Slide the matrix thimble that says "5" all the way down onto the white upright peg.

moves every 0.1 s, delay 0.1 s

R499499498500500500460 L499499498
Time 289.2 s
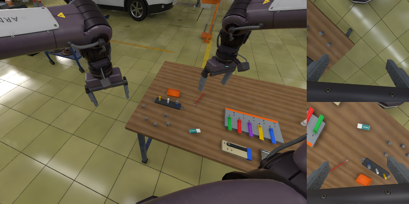C549 R566597357500600500406500466110e598507290 L461597335500600500406500466110e420516272

R502508491503500501460
R505521479507500501460
R506532470510500502500
R504538467512500503460 L501499497
R499542468513500503460e533537474
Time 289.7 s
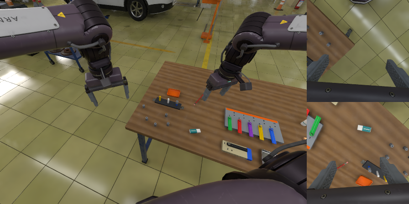C549 R568608348497599511406501466075e609514283 L461597335500600500406500466110e421516272

R492544472513500503470e519523480
R484544477511500503500
R477545483510500503500
R473540493509500502500
R471532501506500501500
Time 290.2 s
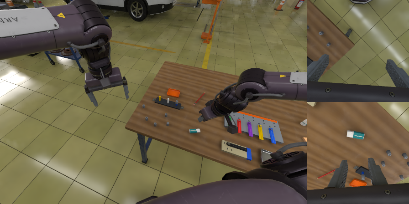C549 R559635337491594534406503466038e621534278 L461597335500600500406500466110e421517273

R472526506504500501500
R473521509503500501500
R473516511502500501500e488580506
R471513512e480565511
R465513518e468560519
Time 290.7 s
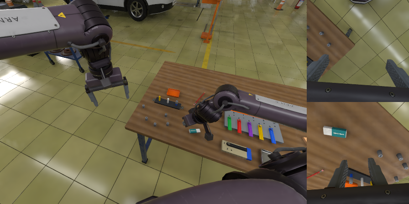C549 R543646342489592538406503466038e617575283 L461597335500600500406500466110e420516273

R458514524e458555526
R454513528499500500500e454537534
R454510529498500500500e454519538
R456507530498500500500e454508538
R457505531497500499500e452505535
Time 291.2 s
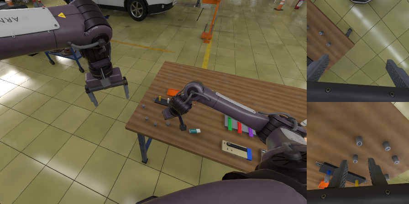C549 R522653356489593535406502466038e599591297 L461597335500600500406500466110e421516272

R457503532497500499500e448505530
R457502532497500500500e446502526
R458502532497500500500e445497523
R458502533496500500500e442490521
R462505532496500500500
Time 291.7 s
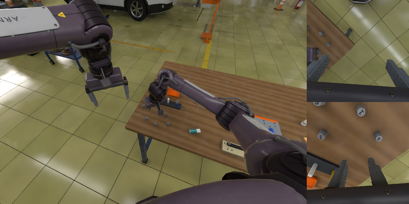C549 R499655375490595529406501466038e571592312 L461597335500600500406500466110e421516272

R467508529
R477514521499500500500
R488518512499501500500
R496514505
R500506501
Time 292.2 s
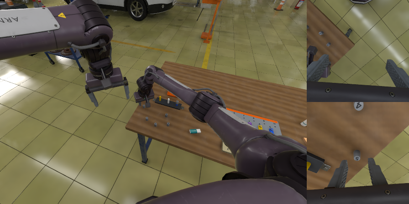C549 R486662387492597524406500466038e547586317 L461597335500600500406500466110e421516272

hold
R501499498500500500500
R500499498
hold
hold
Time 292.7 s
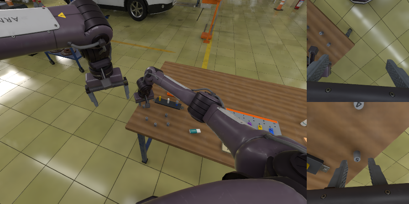C549 R485663387491597524406500466038e546586317 L461597335500600500406500466110e421516272

hold
hold
R501498496
hold
hold
hold
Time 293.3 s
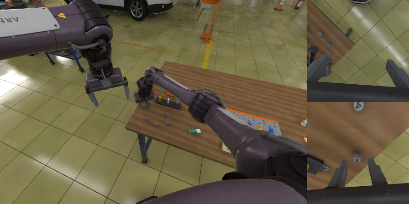C549 R485663387491597524406500466038e546587317 L461597335500600500406500466110e421516272

R501504499
R501509501
R500511501
R499510501
R499509500
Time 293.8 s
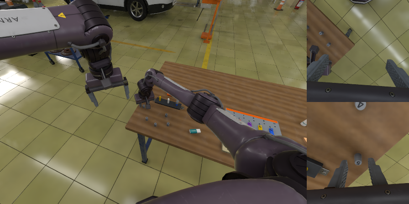C549 R486667388491597524406500466038e545587317 L461597335500600500406500466110e421516272

R500507500500500500462
R500506500
R499504500
R500502498
hold
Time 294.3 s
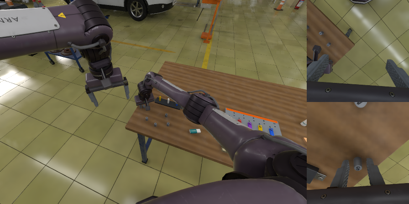C549 R485671389491597524406500466025e541587316 L461597335500600500406500466110e421516272

R501499498
hold
hold
hold
R500486498
R502471498
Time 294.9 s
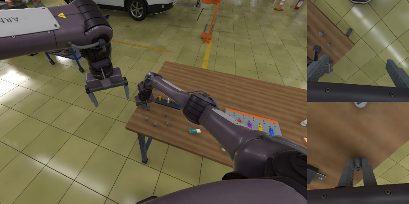C549 R485671389491597524406500466015e541587316 L461597335500600500406500466110e421516272

R510461499
R520461501
R535475504
R547491507
R553499508
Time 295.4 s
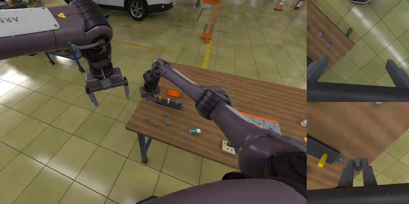C549 R500655392491597524406500466015e556585319 L461597335500600500406500466110e421516272

R552499509
R547500507
R541500505
R531499504
R522499503
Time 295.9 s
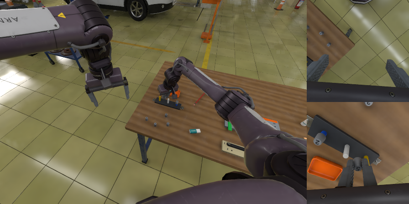C549 R522655396491597524406500466015e569585317 L461597335500600500406500466110e421516272

R512499501
hold
hold
hold
hold
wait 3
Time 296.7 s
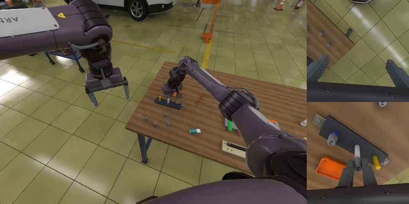C549 R526655397491597524406500466015e572584316 L461597335500600500406500466110e421516272

R499502498
R499506498
R500507498
R500505498
R500504498
R499504498
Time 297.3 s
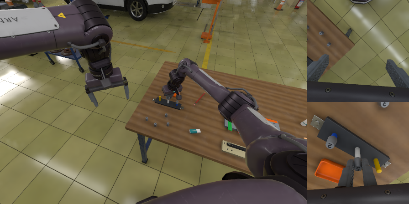C549 R526659397491597524406500466015e572585316 L461597335500600500406500466110e421516272

R499505498
R499507498
R499507498
R500506498
R500505498
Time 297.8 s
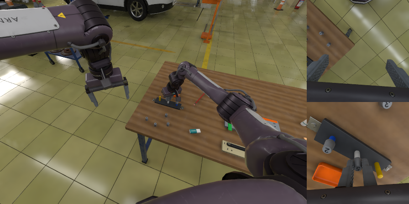C549 R526662397491597524406500466015e571586316 L461597335500600500406500466110e421516272

R500504498
hold
hold
hold
R500501498500500500523
hold
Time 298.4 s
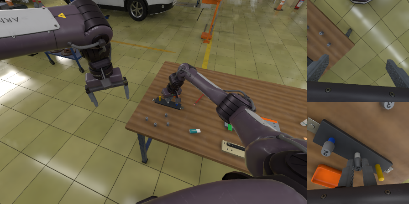C549 R526664397491597524406500466015e571587316 L461597335500600500406500466110e421516272

hold
hold
hold
hold
R500491497
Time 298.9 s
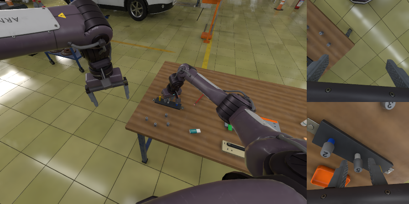C549 R526664397491597524406500466038e571587315 L461597335500600500406500466110e421516272

R500479496
R501467494
R502460490
R504460487
R504464486e511485503
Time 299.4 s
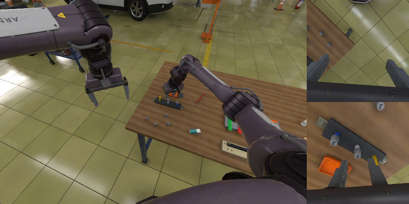C549 R527650394491596525406500466038e575584315 L461597335500600500406500466110e421516272

R503476489e509485504
R501489494
hold
hold
hold
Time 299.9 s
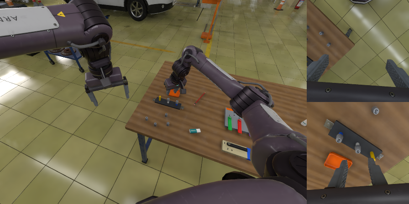C549 R528641391491597524406500466038e579579316 L461597335500600500406500466110e421516272

hold
hold
hold
hold
hold
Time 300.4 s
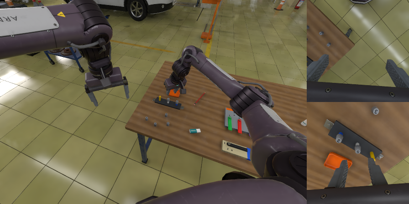C549 R528641391491597524406500466038e579579316 L461597335500600500406500466110e421516272

hold
hold
hold
hold
hold
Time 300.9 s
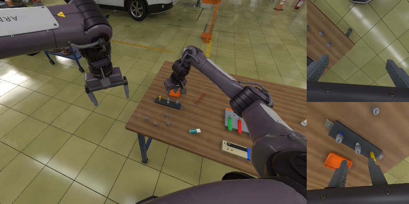C549 R528641391491597524406500466038e579579316 L461597335500600500406500466110e421516272

done
